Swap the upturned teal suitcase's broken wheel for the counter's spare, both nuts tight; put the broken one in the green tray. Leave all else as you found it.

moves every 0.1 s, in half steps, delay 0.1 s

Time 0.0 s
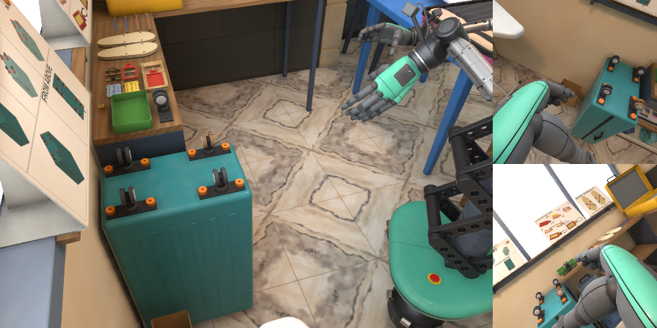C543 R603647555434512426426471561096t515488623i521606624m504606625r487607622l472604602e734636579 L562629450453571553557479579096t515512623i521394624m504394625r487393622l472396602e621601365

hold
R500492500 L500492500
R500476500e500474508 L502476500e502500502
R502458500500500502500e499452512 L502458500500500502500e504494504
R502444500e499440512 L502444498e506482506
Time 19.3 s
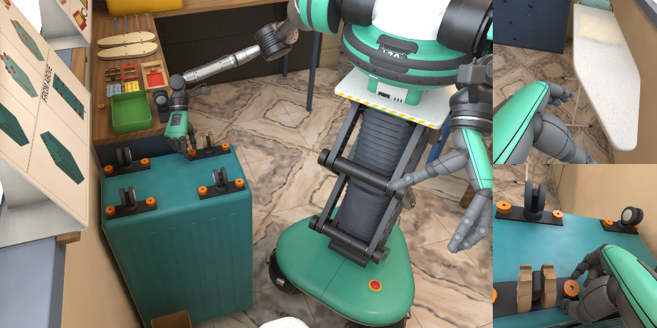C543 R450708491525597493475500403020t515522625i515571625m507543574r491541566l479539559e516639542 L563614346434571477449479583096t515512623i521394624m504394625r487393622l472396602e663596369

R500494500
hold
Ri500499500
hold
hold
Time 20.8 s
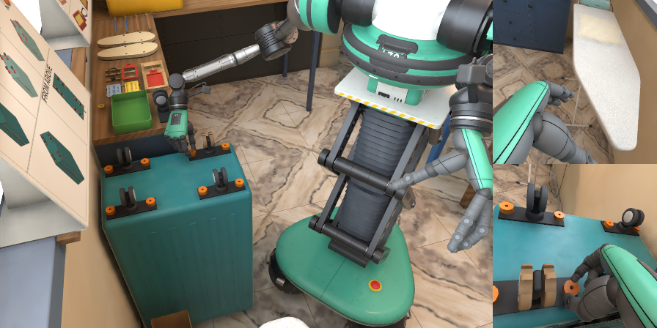C543 R450707491525597494477500403007t515531623i516563624m507543571r490540563l479539557e516638543 L563614346434571477449479584096t515512623i521394624m504394625r487393622l472396602e663596369

Rm500500497r500500497l500500498
Rm500500497r500501497l500500498
hold
R500498500500492500500m500500497r500501497l500501498
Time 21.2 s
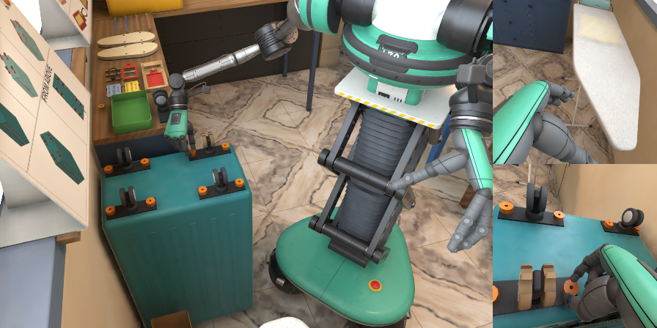C543 R450707491525597494477500403007t515531623i516563624m507543567r490541559l479540554e516638543 L563614346434571477449479584096t515512623i521394624m504394625r487393622l472396602e663596369

R500498498500476500500
R500500498500464500500
R500498498500458500500i506467483m500501498r500501499l500501498
R502498498500458498500
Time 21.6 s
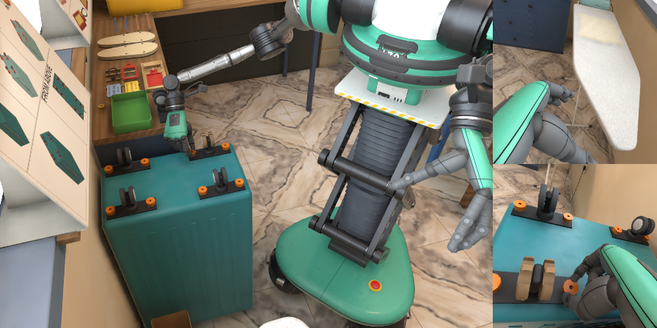C543 R450707491525597498494500400007t518531623i516563624m507543565r490541557l478541552e512637541 L563614346434571477449479583096t515512623i521394624m504394625r487393622l472396602e663596369

R502498498502458498500
R504498498502458500500m500501499r500501499
R504498498502458500500
R504498498500458500500t496535483
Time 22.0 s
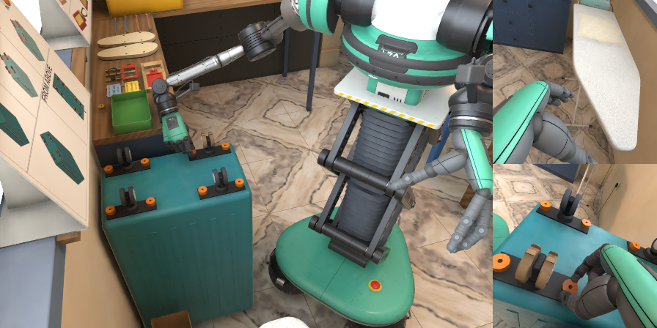C543 R450707490525597506523500403008t522531624i515563624m507545563r490543556l478541551e504635536 L563614346434571477449479583096t515512623i521394624m504394625r487393622l472396602e663596369

R504496500502456500500
R506496500502456500500
R506498500502456498500t493535483
R504498502502466498500
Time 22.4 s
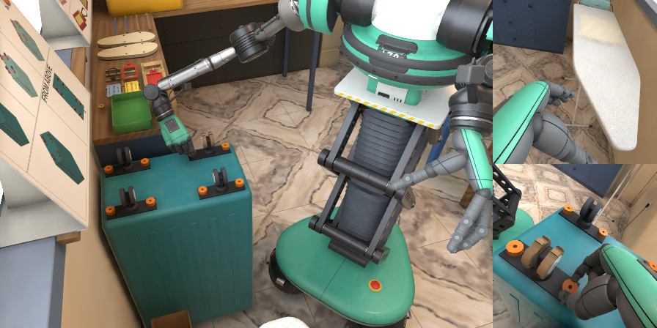C543 R450707490522597512550500413008t523531624i515563624m507545562r490543556l478542551e497633530 L563614345434571477449479583096t515512623i521394624m504394625r487393622l472396602e663596369

R504496502502482500500
R502498500
R500498498500498500500i507466482
hold
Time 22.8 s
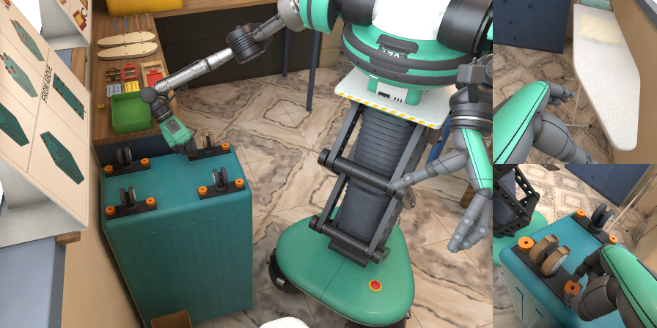C543 R450707491521597516559500420008t513531623i515563624m507545562r490543556l478542551e495633527 L563614346433571477449479584096t515512623i521394624m504394625r487393622l472396602e663596369

hold
R498498498500498500500
R500500498500484500500
R500500496500468500500
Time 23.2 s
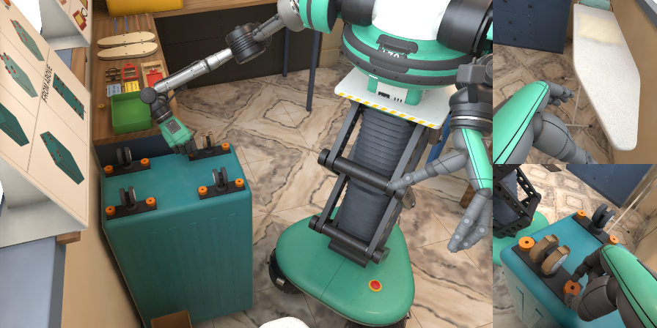C543 R450707491521596516561500421008t513531623i516563624m507545562r490543556l478542551e494633527 L563614346433571477449479584096t515512623i521394624m504394625r487393622l472396602e663596369

R500498496500458500500
R500498496500454500500t505535484
R502500496500454500500
R502500496500454500500
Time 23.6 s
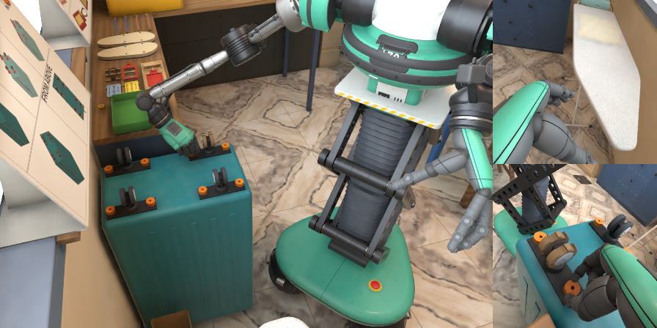C543 R450707491515597521581500442008t513531623i516563624m507545562r490543556l478542551e491632522 L563614346434571477449479583096t515512623i521394624m504394625r487393622l472396602e663596369

R502498496500454500500
R502498496500458500500
R500500498500472500500
R500500498
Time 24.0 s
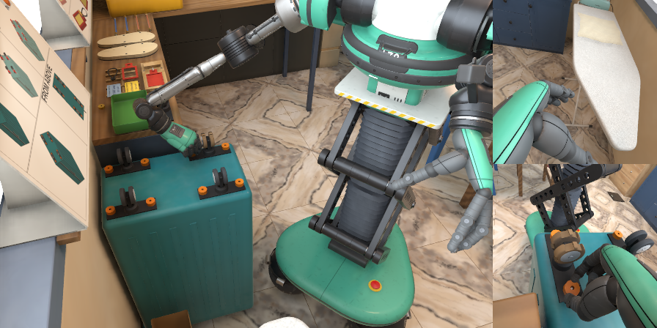C543 R450707491508597525595500468008t513531623i516563624m507545562r490543556l478542551e489631518 L563614346434571477449479583096t515512623i521394624m504394625r487393622l472396602e663596369

Rt506535483
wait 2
Rt502519494i503482494
Rt499500500i500499500
Rt500499500i500501500
Rt500499500i500501500
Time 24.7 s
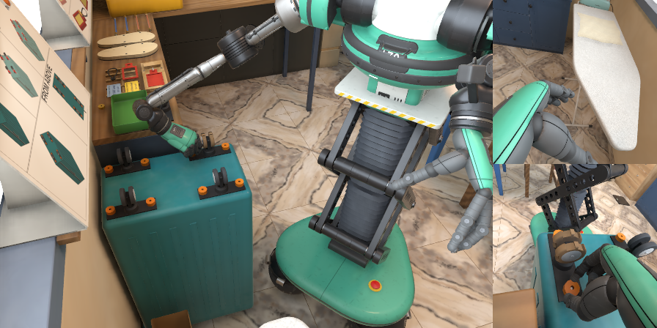C543 R450707491507597525595500470009t514530624i516564625m507545562r490543556l478542551e489631517 L563614346433571477449479584096t515512623i521394624m504394625r487393622l472396602e663596369

Rt500499500i500501500
Rt500498500i500502500
Rt500497499i500503499
hold
Rt500496500i499502500m500499504r500500503l500499503
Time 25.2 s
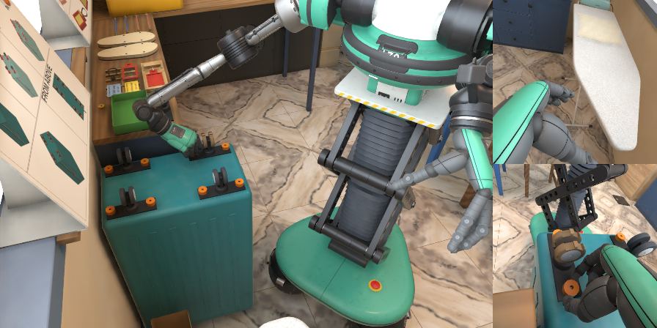C543 R450707490507597525595500470014t514527624i516567625m507545562r490543556l478542551e489631517 L563614346434571477449479583096t515512623i521394624m504394625r487393622l472396602e663596369

Rt501498501m500498507r500499504
Ri500501501m499499508r500498507l501498506
Rm499499507l501499503
R500498500500526500500i500500501m500500502r499500503
